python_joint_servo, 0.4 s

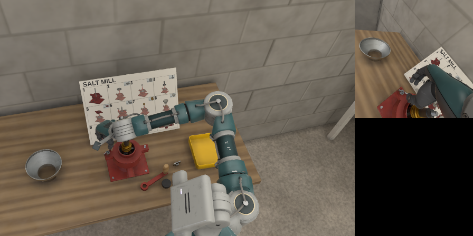R joints 99 33 -105 102 59 -66 75, 597 -32 965, 0 0 -100, 100 6 0, 30, tips 15 24 125, 24 69 126, 6 69 125, -10 40 66, -21 39 60. Torso joints 677. Base. Camera -87 302 2153, 42 -43 -80, -61 -78 10
arm.servo_j([1.736, 0.580, -1.828, 1.785, 1.037, -1.146, 1.313])
arm.gripper.move(0.030)
arm.move_thumb(0.015, 0.024, 0.125)
arm.move_index(0.024, 0.069, 0.126)
arm.move_middle(0.006, 0.069, 0.125)
arm.move_ring(-0.010, 0.040, 0.066)
arm.move_little(-0.021, 0.039, 0.060)
torso.move(0.677)
base.move(0.000, 0.000, 0.000)

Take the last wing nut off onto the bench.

arm.servo_j([1.657, 0.574, -1.853, 1.777, 0.936, -1.114, 1.359])
arm.gripper.move(0.029)
arm.move_middle(0.006, 0.068, 0.125)
